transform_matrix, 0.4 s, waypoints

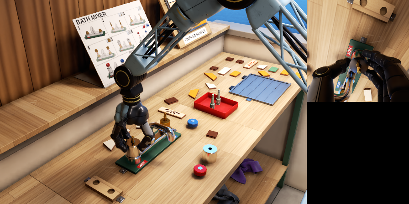R 758 38 88, 0 1 -100, 96 26 0, 46, tips 0 -32 175, 30 21 175, 0 37 178, -30 23 176. Camera 111 793 820, 52 -70 -49, -81 -58 -2
matrix: -0.262 0.965 0.002 0.758 0.965 0.262 0.009 0.038 0.008 0.004 -1.000 0.088; gripper: 0.046; thumb: 0.000 -0.032 0.175; index: 0.030 0.021 0.175; middle: 0.000 0.037 0.178; ring: -0.030 0.023 0.176

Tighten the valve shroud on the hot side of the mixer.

matrix: 0.537 0.844 0.004 0.761 0.844 -0.537 0.000 0.037 0.002 0.003 -1.000 0.089; gripper: 0.032; thumb: 0.000 -0.011 0.169; index: 0.030 0.021 0.176; middle: 0.000 0.018 0.174; ring: -0.030 0.021 0.176
